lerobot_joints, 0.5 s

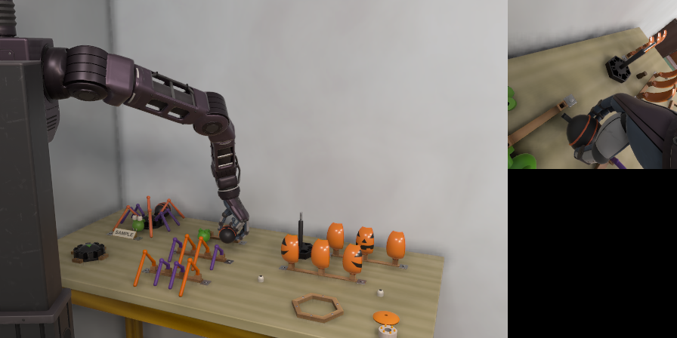R joints 60 56 -109 57 85 -48 112, 430 -451 55, 8 41 -91, -18 -89 -42, 44, tips 13 9 105, 20 66 105, 5 66 105, -8 33 49, -18 34 45. Torso joints 838. Base. Camera -1007 -462 611, 97 -4 -24, -4 -100 0
{"j1.pos": 59.8, "j2.pos": 55.8, "j3.pos": -108.8, "j4.pos": 56.7, "j5.pos": 84.5, "j6.pos": -47.6, "j7.pos": 112.1, "grip.pos": 55, "thumb_x.pos": 12.8, "thumb_y.pos": 8.7, "thumb_z.pos": 104.6, "index_x.pos": 20.0, "index_y.pos": 65.7, "index_z.pos": 105.4, "middle_x.pos": 4.8, "middle_y.pos": 65.8, "middle_z.pos": 105.2, "ring_x.pos": -8.2, "ring_y.pos": 33.5, "ring_z.pos": 49.5, "little_x.pos": -18.1, "little_y.pos": 33.9, "little_z.pos": 44.7, "t1.pos": 838.1, "forward.pos": 0.0, "left.pos": 0.0, "turn_left.pos": 0.0}

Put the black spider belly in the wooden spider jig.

{"j1.pos": 65.0, "j2.pos": 60.2, "j3.pos": -110.2, "j4.pos": 67.9, "j5.pos": 78.0, "j6.pos": -49.2, "j7.pos": 107.6, "grip.pos": 37, "thumb_x.pos": 14.6, "thumb_y.pos": 34.4, "thumb_z.pos": 99.6, "index_x.pos": 19.0, "index_y.pos": 52.4, "index_z.pos": 103.2, "middle_x.pos": 4.4, "middle_y.pos": 53.1, "middle_z.pos": 102.1, "ring_x.pos": -8.1, "ring_y.pos": 34.9, "ring_z.pos": 47.2, "little_x.pos": -18.0, "little_y.pos": 34.8, "little_z.pos": 42.8, "t1.pos": 838.8, "forward.pos": 0.0, "left.pos": 0.0, "turn_left.pos": 0.0}
